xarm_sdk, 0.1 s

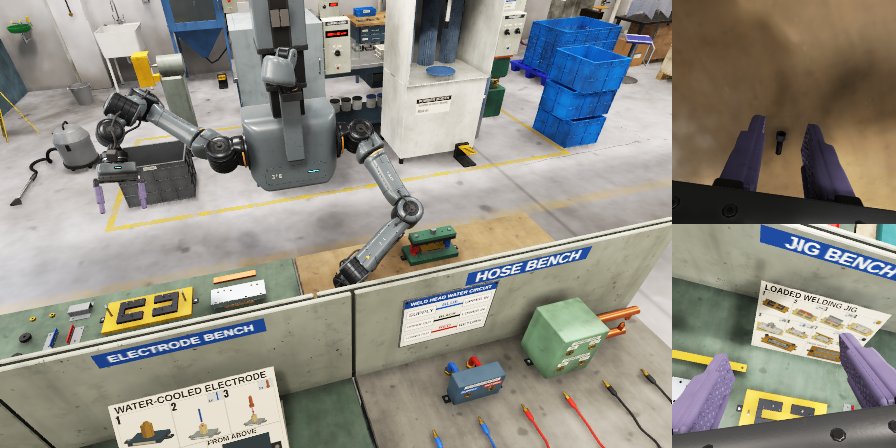R 301 -521 1444, 59 -1 -81, 34 -90 26, 94. L 423 92 885, 0 0 -100, -49 -87 0, 34. Base. Camera 1314 -128 2072, -77 17 -62, 24 97 -3
right.set_servo_cartesian([300.9, -520.5, 1443.6, 162.0, -32.0, 30.7])
right.set_gripper_position(850)
left.set_servo_cartesian([422.6, 91.6, 885.4, 180.0, -0.2, -29.6])
left.set_gripper_position(311)
base.move(0.0, 0.0, 0.0)

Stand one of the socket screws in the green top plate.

left.set_servo_cartesian([422.2, 92.2, 882.4, 180.0, -0.2, -28.8])
base.move(-0.1, -0.1, 0.0)
